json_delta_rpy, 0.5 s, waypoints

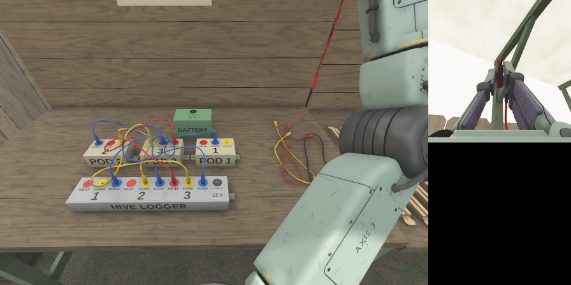R 747 -261 845, 44 -25 86, -49 -87 0, 11. Base. Head 0 40. Camera 241 0 501, 77 0 -64, 0 -100 0

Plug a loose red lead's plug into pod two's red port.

{"arm": {"position": {"x": 36.6, "y": 81.7, "z": -0.5}, "rotation": {"roll": -0.1, "pitch": 0.0, "yaw": 0.0}, "grip": 0.00}, "base": {"forward": -0.6, "left": -0.3, "turn_left": 0.0}}
